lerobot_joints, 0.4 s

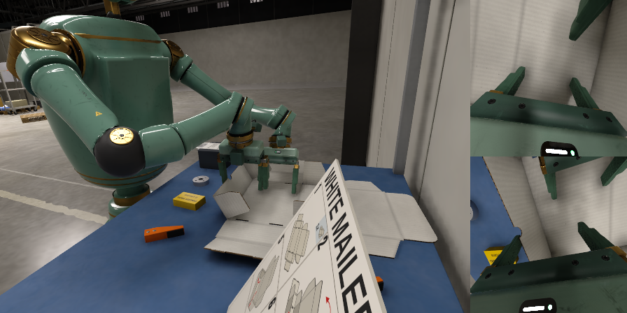R joints 60 18 -68 95 95 -113 15, 444 -28 64, -1 14 -99, 100 -1 -1, 110. L joints 53 18 -57 75 90 -90 -21, 519 45 18, 0 -41 -91, -100 -1 0, 90. Torso joints 319. Base. Camera 677 -672 377, -35 88 -33, 93 35 -6
{"right_j1.pos": 59.7, "right_j2.pos": 18.0, "right_j3.pos": -68.4, "right_j4.pos": 95.3, "right_j5.pos": 95.4, "right_j6.pos": -112.9, "right_j7.pos": 15.0, "right_grip.pos": 100, "left_j1.pos": 53.3, "left_j2.pos": 18.0, "left_j3.pos": -56.6, "left_j4.pos": 75.4, "left_j5.pos": 89.9, "left_j6.pos": -89.8, "left_j7.pos": -21.3, "left_grip.pos": 82, "t1.pos": 318.8, "forward.pos": 0.0, "left.pos": 0.0, "turn_left.pos": 0.0}

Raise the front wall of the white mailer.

{"right_j1.pos": 57.8, "right_j2.pos": 15.4, "right_j3.pos": -64.7, "right_j4.pos": 84.8, "right_j5.pos": 93.8, "right_j6.pos": -109.7, "right_j7.pos": 4.5, "right_grip.pos": 100, "left_j1.pos": 52.8, "left_j2.pos": 17.4, "left_j3.pos": -57.0, "left_j4.pos": 74.1, "left_j5.pos": 89.3, "left_j6.pos": -89.3, "left_j7.pos": -22.7, "left_grip.pos": 82, "t1.pos": 318.1, "forward.pos": 0.1, "left.pos": 0.0, "turn_left.pos": 0.0}
